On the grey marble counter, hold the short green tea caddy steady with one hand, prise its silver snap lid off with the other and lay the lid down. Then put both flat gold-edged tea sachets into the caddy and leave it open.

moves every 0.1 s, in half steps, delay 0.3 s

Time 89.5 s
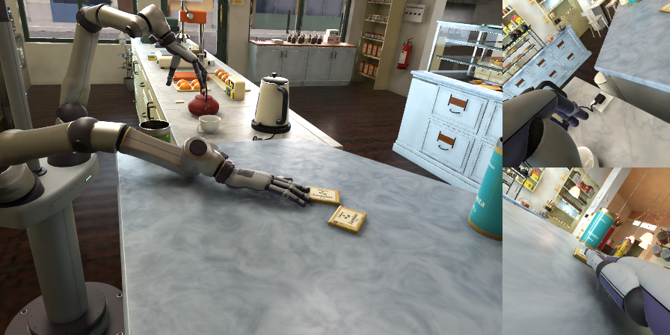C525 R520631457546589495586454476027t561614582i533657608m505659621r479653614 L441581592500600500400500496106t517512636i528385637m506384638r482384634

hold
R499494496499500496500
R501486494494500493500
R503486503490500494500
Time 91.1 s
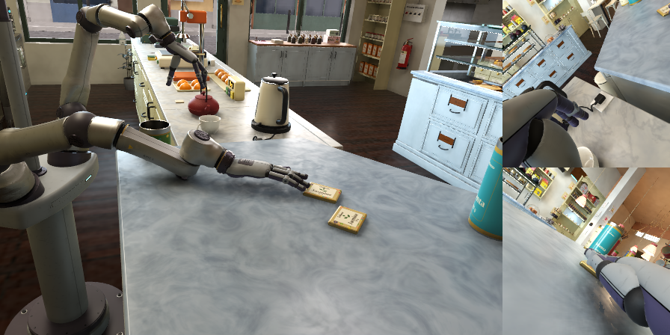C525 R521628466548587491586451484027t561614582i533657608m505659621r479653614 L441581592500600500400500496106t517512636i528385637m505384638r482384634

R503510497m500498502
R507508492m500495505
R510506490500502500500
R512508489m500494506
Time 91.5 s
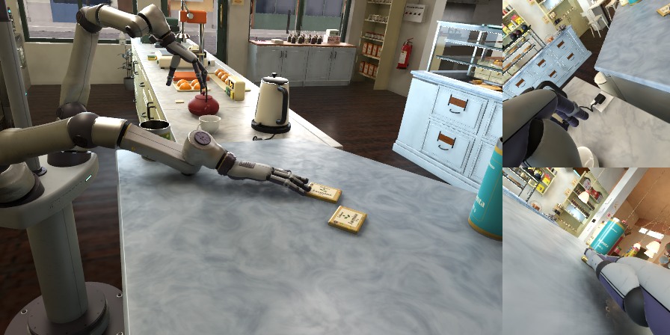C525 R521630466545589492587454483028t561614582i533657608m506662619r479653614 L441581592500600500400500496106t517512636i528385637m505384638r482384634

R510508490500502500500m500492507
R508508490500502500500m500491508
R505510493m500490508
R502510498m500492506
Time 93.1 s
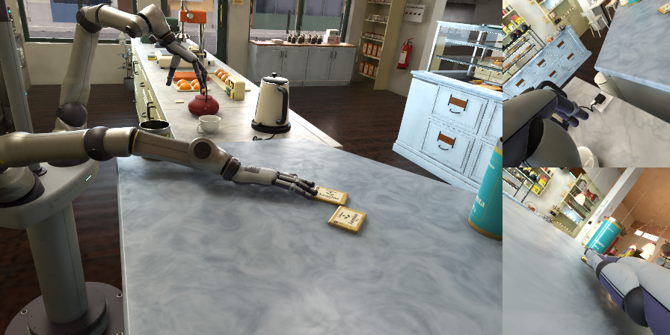C525 R525631461548587490585451482028t561614582i533657608m505661620r479653614 L441581592500600500400500496106t517512636i528385637m506384638r482384634

R479506490501502504500m500495504
R477508491501502504500m500494504
R477506491503504505500
R479506490m500494505
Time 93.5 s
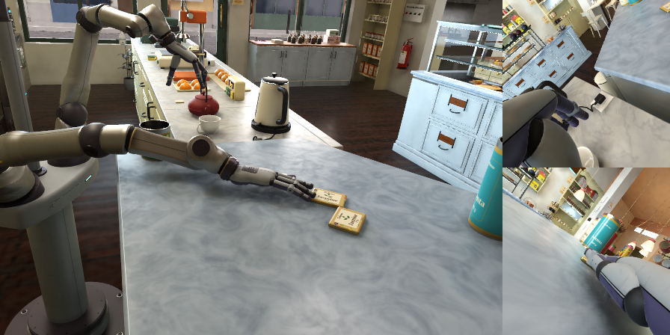C525 R523630459546588489586453481027t561614582i533657608m506660621r479653614 L441581592500600500400500496106t517512636i528385637m505384638r482384634

Rm500493506
Rm500492507
Rm500491507
R494508499m500491507
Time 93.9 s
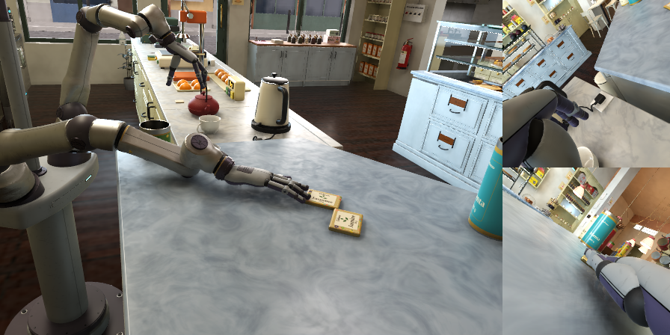C525 R519630457544589489587454480027t561614582i533657608m506660620r479653614 L441581592500600500400500496106t517512636i528385637m506384638r482384634

Rm500492507
R496510499
Rm500493506
hold
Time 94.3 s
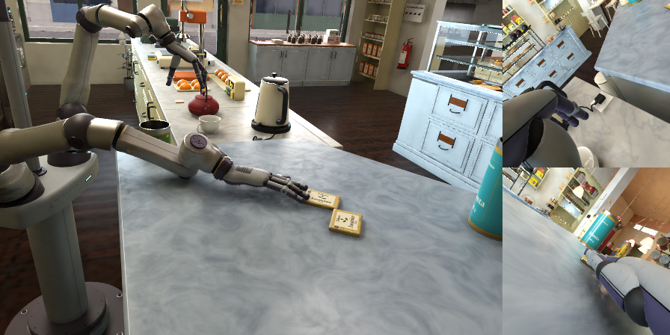C525 R519630457545589489586454479027t561614582i533657608m505659621r479653614 L441581592500600500400500496106t517512636i528385637m505384638r482384634

Rm500494504
R502512498m500495504
R505512495500502502500m500496503
R492512492501502504500m500497502
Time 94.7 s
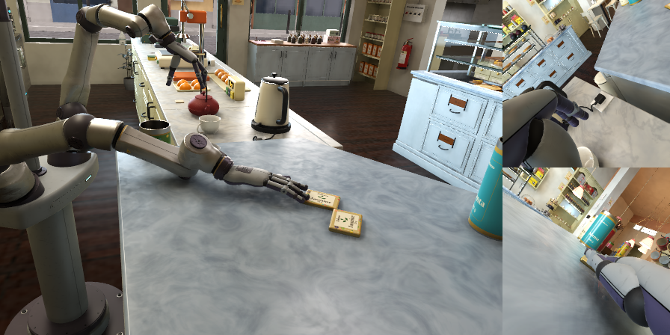C525 R519629456545589489586454479026t561614582i533657608m506659622r479653614 L441581592500600500400500496106t517512636i528385637m506384638r482384634

R476508485501502506500
R471504478504504507500
R471504478503506505500m500494505
R473504477501504506500m500493507
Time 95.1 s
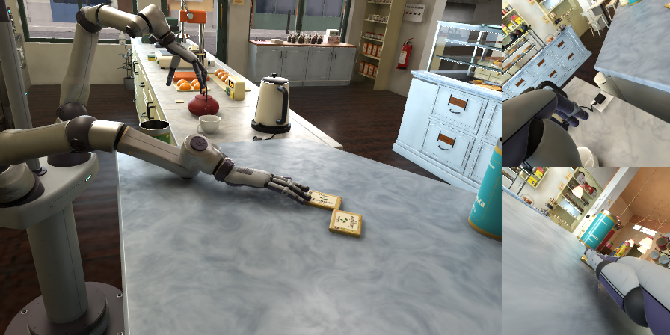C525 R519630455545589489586454479027t561614582i533657608m506661620r479653614 L441581592500600500400500496106t517512636i528385637m505384638r482384634

R475504477501504506500m500494506
R483508487m500494506
R490508494m500493506
Rm500493506
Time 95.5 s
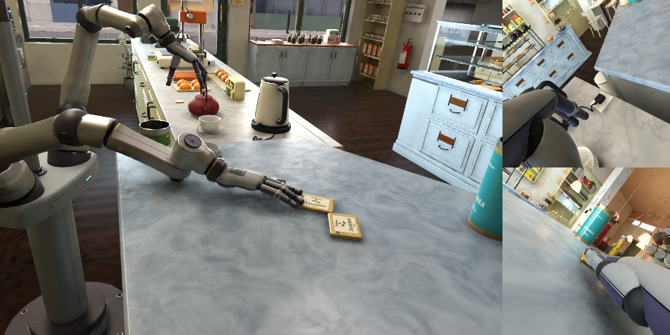C525 R514629450542590488587456477027t561614582i533657608m506660621r479653614 L441581592500600500400500496106t517512636i528385637m505384638r482384634

Rm500495504
R494508501m500496502
R484508503503502503500m500498501
R477504505503502505500
R471502500504502507500m500495504
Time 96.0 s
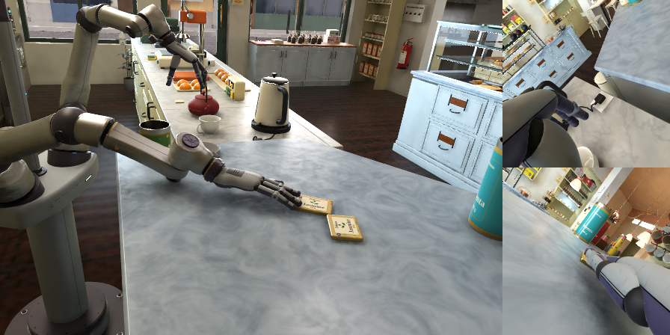C525 R513629449542590488587457476027t561614582i533657608m506661620r479653614 L441581592500600500400500496106t517512636i528385637m505384638r482384634

R472502494m500492506
R475502479501504504500m500490509
R480506465501506504500m500492507
R484508452501508504500m500494506
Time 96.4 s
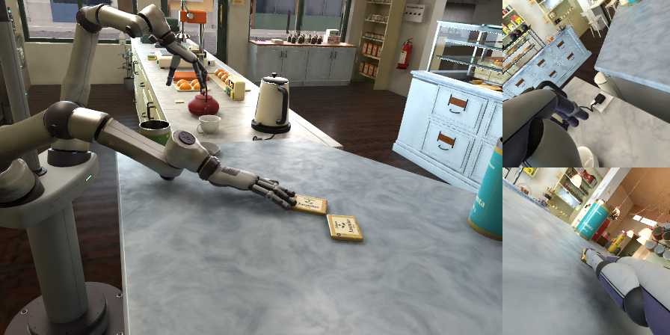C525 R509629449539591489588459474028t561614582i533657608m505662619r479653614 L441581592500600500400500496106t517512636i528385637m506384638r482384634

R487510448502508502500m500493506
R488510445502508502500
R487510441500508502500m500492507
R488512445500508502500m500491507
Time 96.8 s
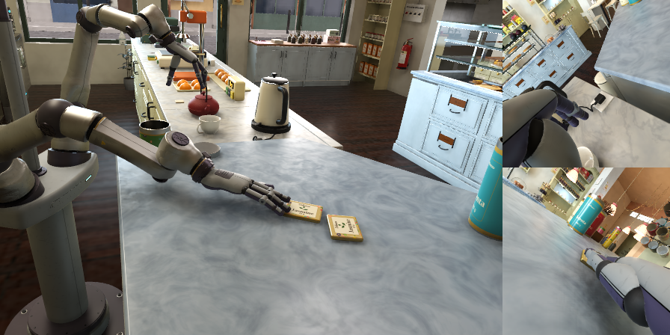C525 R505628441538592487587460471027t561614582i533657608m505660621r479653614 L441581592500600500400500496106t517512636i528385637m506384638r482384634

R490512445502510500500m500492506
R492512455500508500500m500494505
R492512465500506502500m500495504
R494510481m500495504
